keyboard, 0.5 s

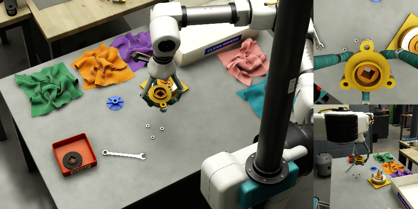R 80 1335 950, 0 100 0, 73 0 69, 54, tips 0 -30 198, 29 17 199, -33 19 199. Base. Camera 1468, 5 82 57, 100 -6 0

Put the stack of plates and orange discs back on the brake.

> d16 f1 w88 x15
